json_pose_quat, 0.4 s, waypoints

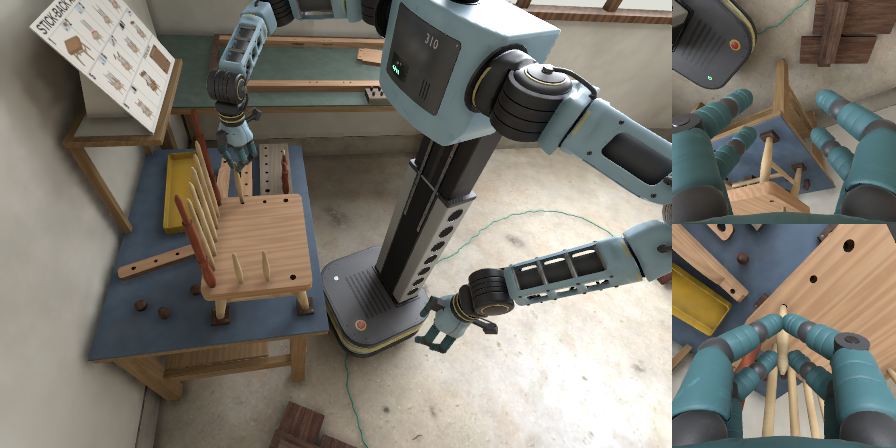R 462 -202 968, 0 0 -100, -50 87 0, 0, tips 19 -8 130, 19 6 130, -19 10 132, -19 -12 131. L 198 381 864, 15 -15 -98, 71 71 0, 50, tips 19 33 131, 19 -33 131, -19 -33 131, -19 33 131. Base. Camera 580 531 1595, -33 -54 -77, -90 43 9
{"right": {"position": [0.462, -0.202, 0.968], "rotation": [0.001, 0.258, -0.966, -0.001], "gripper": 0.000, "thumb": [0.019, -0.008, 0.130], "index": [0.019, 0.006, 0.130], "middle": [-0.019, 0.010, 0.132], "ring": [-0.019, -0.012, 0.131]}, "left": {"position": [0.198, 0.381, 0.864], "rotation": [0.096, 0.381, 0.919, -0.041], "gripper": 0.050, "thumb": [0.019, 0.033, 0.131], "index": [0.019, -0.033, 0.131], "middle": [-0.019, -0.033, 0.131], "ring": [-0.019, 0.033, 0.131]}, "base": [0.000, 0.000, 0.000]}

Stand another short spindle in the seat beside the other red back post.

{"right": {"position": [0.463, -0.201, 0.963], "thumb": [0.019, -0.007, 0.129], "index": [0.019, 0.003, 0.129], "middle": [-0.019, 0.003, 0.129], "ring": [-0.019, -0.006, 0.129]}, "left": {"gripper": 0.049}}
